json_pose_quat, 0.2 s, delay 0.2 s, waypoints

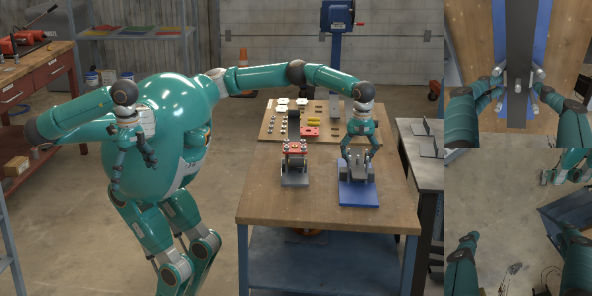R 270 -459 232, 0 0 -100, 0 100 0, 126, tips 0 -75 146, 12 74 147, -12 74 147. L 673 202 98, -2 1 -100, 92 39 -1, 51, tips 0 35 145, 12 -33 146, -12 -33 146. Base. Camera 1193 -1400 886, -51 76 -41, 84 54 -4
{"right": {"position": [0.270, -0.459, 0.232], "rotation": [0.000, -0.001, -1.000, 0.000], "gripper": 0.126, "thumb": [0.000, -0.075, 0.146], "index": [0.012, 0.074, 0.147], "middle": [-0.012, 0.074, 0.147]}, "left": {"position": [0.673, 0.202, 0.098], "rotation": [0.010, -0.553, -0.833, 0.001], "gripper": 0.051, "thumb": [0.000, 0.035, 0.145], "index": [0.012, -0.033, 0.146], "middle": [-0.012, -0.033, 0.146]}, "base": [0.000, 0.000, 0.000]}

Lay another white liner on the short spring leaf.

{"right": {"position": [0.269, -0.459, 0.232]}, "left": {"position": [0.673, 0.201, 0.158], "rotation": [0.009, -0.553, -0.833, 0.003]}}
